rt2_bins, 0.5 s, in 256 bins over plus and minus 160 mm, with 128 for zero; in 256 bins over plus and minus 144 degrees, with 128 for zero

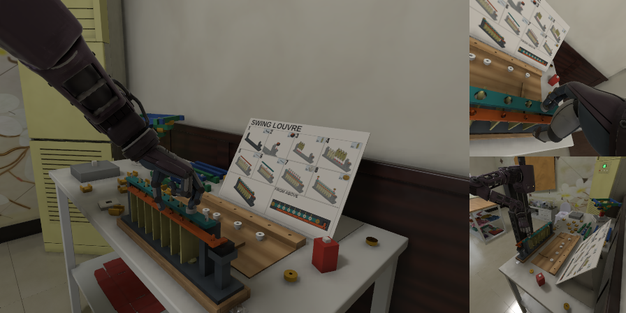R 368 -354 932, 3 -1 -100, 86 -50 3, 41, tips 13 12 104, 19 66 105, 5 65 104, -8 34 55, -18 33 50. Base. Camera 107 -790 1143, 66 71 -23, 74 -68 2

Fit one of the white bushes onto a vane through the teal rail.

0 130 128 144 128 128 128 116 128 128 128 128 129 128 129 129 129 128 128 128 128 128 128 128 128 128
